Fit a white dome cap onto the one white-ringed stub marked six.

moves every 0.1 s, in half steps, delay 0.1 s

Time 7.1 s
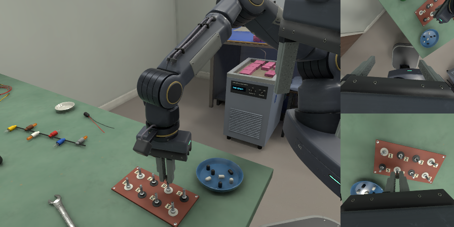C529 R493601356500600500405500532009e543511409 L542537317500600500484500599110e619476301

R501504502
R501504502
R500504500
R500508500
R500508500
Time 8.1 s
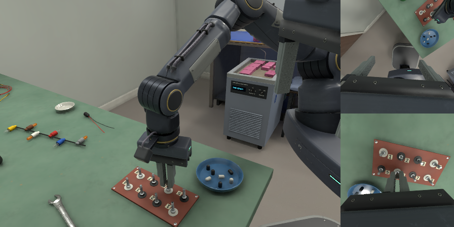C529 R493605356500600500405500532009e542513408 L542537318500600500484500599110e619476301

R501498502
hold
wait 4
R500500500500500500519
hold
hold
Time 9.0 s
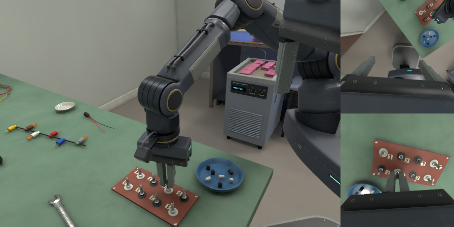C529 R493605356501600500405501532009e542513408 L542537317500600500484500599110e619476301

hold
hold
R503498501
hold
R503490501
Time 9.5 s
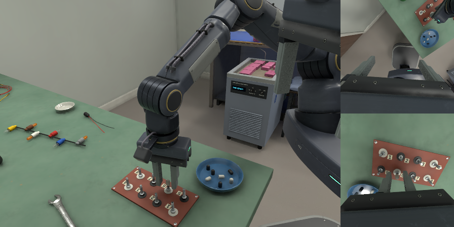C529 R493605356500600500405500532028e542513408 L542537317500600500484500599110e619476301

R503480501
R503460501
R501438502
R503428501
R502432499
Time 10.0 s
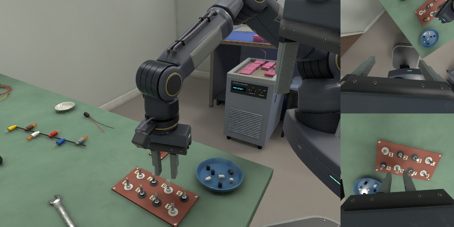C529 R493595356500600500405500532028e544510409 L542537317500600500484500599110e619476301

R501448502
R501466502
R501480502
hold
R503498501
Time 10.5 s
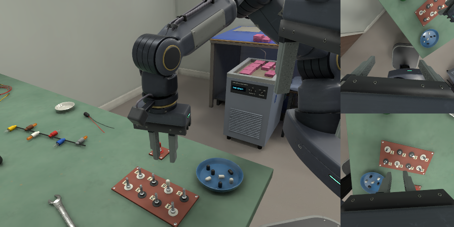C529 R493585356500600500405500532028e546506410 L542537317500600500484500599110e619476301

hold
hold
hold
hold
hold
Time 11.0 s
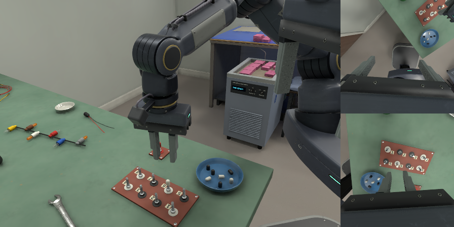C529 R493585356500600500405500532028e546506410 L542537317500600500484500599110e619476301

hold
hold
hold
hold
hold
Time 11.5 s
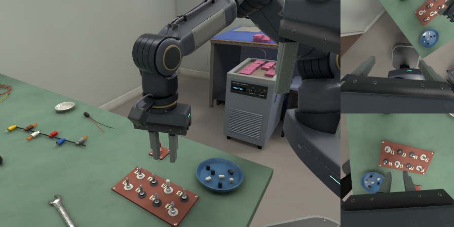C529 R493585356500600500405500532028e546506410 L542537317500600500484500599110e619476301

done
